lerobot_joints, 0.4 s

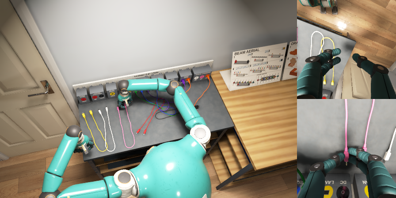R joints 112 38 -76 75 93 -88 -16, 572 -27 44, 3 3 -100, 21 98 4, 6, tips 0 -12 145, 12 11 147, -12 11 146. L joints 98 103 -55 124 112 -95 -41, 381 327 148, 1 -1 -100, 0 100 -1, 27, tips 0 23 146, 12 -21 147, -12 -21 147. Torso joints 410. Base. Camera -161 270 1384, 44 -29 -85, -53 -85 2
{"right_j1.pos": 112.0, "right_j2.pos": 38.1, "right_j3.pos": -75.6, "right_j4.pos": 75.3, "right_j5.pos": 93.2, "right_j6.pos": -87.6, "right_j7.pos": -16.2, "right_grip.pos": 5, "right_thumb_x.pos": 0.0, "right_thumb_y.pos": -12.0, "right_thumb_z.pos": 144.8, "right_index_x.pos": 11.5, "right_index_y.pos": 11.4, "right_index_z.pos": 146.5, "right_middle_x.pos": -11.5, "right_middle_y.pos": 10.9, "right_middle_z.pos": 145.9, "left_j1.pos": 98.2, "left_j2.pos": 102.8, "left_j3.pos": -55.3, "left_j4.pos": 124.3, "left_j5.pos": 112.1, "left_j6.pos": -95.2, "left_j7.pos": -41.1, "left_grip.pos": 21, "left_thumb_x.pos": 0.0, "left_thumb_y.pos": 22.6, "left_thumb_z.pos": 145.7, "left_index_x.pos": 11.5, "left_index_y.pos": -21.1, "left_index_z.pos": 146.7, "left_middle_x.pos": -11.5, "left_middle_y.pos": -21.1, "left_middle_z.pos": 146.7, "t1.pos": 410.0, "forward.pos": 0.0, "left.pos": 0.0, "turn_left.pos": 0.0}

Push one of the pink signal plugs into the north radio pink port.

{"right_j1.pos": 113.4, "right_j2.pos": 38.3, "right_j3.pos": -74.6, "right_j4.pos": 75.0, "right_j5.pos": 94.1, "right_j6.pos": -89.5, "right_j7.pos": -16.3, "right_grip.pos": 0, "right_thumb_x.pos": 0.0, "right_thumb_y.pos": 8.0, "right_thumb_z.pos": 134.2, "right_index_x.pos": 11.5, "right_index_y.pos": -5.2, "right_index_z.pos": 139.1, "right_middle_x.pos": -11.5, "right_middle_y.pos": -4.6, "right_middle_z.pos": 138.8, "left_j1.pos": 98.2, "left_j2.pos": 102.8, "left_j3.pos": -55.3, "left_j4.pos": 124.3, "left_j5.pos": 112.0, "left_j6.pos": -95.1, "left_j7.pos": -41.0, "left_grip.pos": 21, "left_thumb_x.pos": 0.0, "left_thumb_y.pos": 23.1, "left_thumb_z.pos": 146.0, "left_index_x.pos": 11.5, "left_index_y.pos": -21.4, "left_index_z.pos": 146.8, "left_middle_x.pos": -11.5, "left_middle_y.pos": -21.4, "left_middle_z.pos": 146.8, "t1.pos": 410.1, "forward.pos": 0.0, "left.pos": 0.0, "turn_left.pos": 0.0}
